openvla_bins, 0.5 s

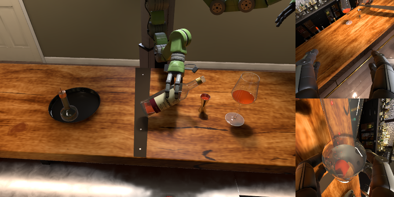R 107 -8 938, -13 99 -9, -23 -12 -97, 57, tips 19 -38 146, 18 34 146, -18 40 146, -18 -41 147. L 755 -392 1153, -38 92 -10, -71 -22 66, 126, tips 18 74 147, 18 -74 147, -18 -74 147, -18 74 147. Camera 1851, -1 -73 -68

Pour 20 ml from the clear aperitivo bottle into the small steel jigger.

128 134 134 119 93 165 85 128 128 128 128 128 128 128 128 128 128 128 128 128 128 128 128 128 128 255 128 128 128 128 128 128 128 128 128 128 128 128
